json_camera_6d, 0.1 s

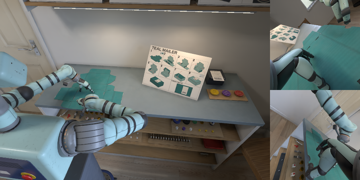R -347 117 1016, -15 59 80, -74 -60 30, 30, tips 13 10 91, 13 68 91, 5 37 62. L -360 11 1141, 2 71 70, -99 -7 9, 63, tips 12 12 103, 13 -89 104, 5 -37 63. Base. Camera 820, -1 -71 -71
{"right": {"position": [-0.347, 0.117, 1.016], "rotation": [-0.657, 0.542, -0.525, -0.739, -0.601, 0.304], "gripper": 0.030, "thumb": [0.013, 0.010, 0.091], "index": [0.013, 0.068, 0.091], "middle": [0.005, 0.037, 0.062]}, "left": {"position": [-0.360, 0.011, 1.141], "rotation": [-0.111, 0.701, -0.704, -0.994, -0.067, 0.090], "gripper": 0.063, "thumb": [0.012, 0.012, 0.103], "index": [0.013, -0.089, 0.104], "middle": [0.005, -0.037, 0.063]}, "base": [0.000, 0.000, 0.000]}

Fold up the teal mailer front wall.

{"right": {"position": [-0.346, 0.117, 1.018], "rotation": [-0.657, 0.541, -0.526, -0.739, -0.601, 0.305], "gripper": 0.030, "thumb": [0.012, 0.010, 0.090], "index": [0.013, 0.068, 0.091], "middle": [0.005, 0.036, 0.062]}, "left": {"position": [-0.361, 0.017, 1.147], "rotation": [-0.109, 0.698, -0.707, -0.994, -0.066, 0.088], "gripper": 0.048, "thumb": [0.014, 0.007, 0.104], "index": [0.013, -0.089, 0.104], "middle": [0.005, -0.036, 0.062]}, "base": [0.000, 0.000, 0.000]}
